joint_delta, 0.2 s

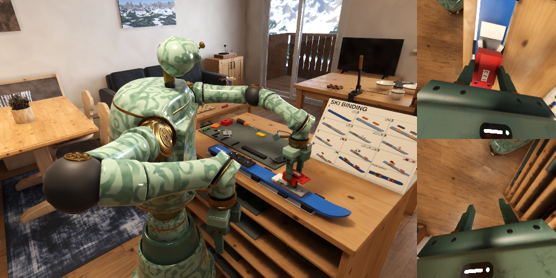R joints 32 108 -32 143 119 -86 79, 282 -372 129, 0 0 -100, 17 98 0, 54. L joints 98 4 -95 70 124 -103 50, 529 -18 102, -1 -1 -100, 74 67 -2, 49. Torso joints 298. Base. Camera 321 -848 653, -12 89 -44, 99 11 -4

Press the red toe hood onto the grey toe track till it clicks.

R499498503499501498502500 L497501499496498500496490 B500500500
